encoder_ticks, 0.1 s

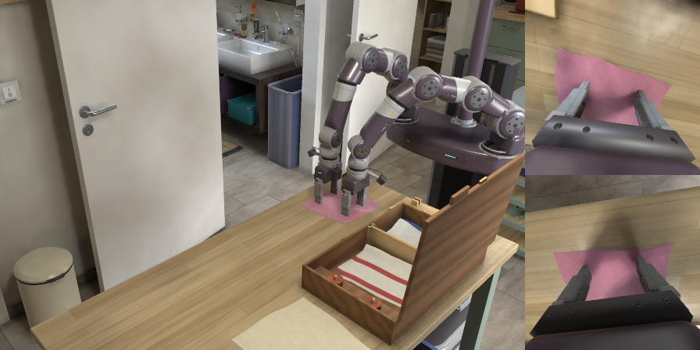R joints 3 41 19 100 0 19 -96, 445 -213 16, 0 0 -100, -100 -5 0, 80. L joints -38 56 8 81 0 34 -49, 437 -103 14, 1 -1 -100, 100 6 1, 80. Torso joints 771. Base. Camera 1706 781 953, -61 -64 -47, -72 69 0
2087,2511,2268,3188,2047,2269,951,80,1618,2687,2136,2975,2048,2435,1490,80,771,0,0,2048

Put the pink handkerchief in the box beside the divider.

2088,2515,2269,3186,2048,2266,950,80,1618,2690,2137,2974,2048,2432,1491,80,771,0,0,2048
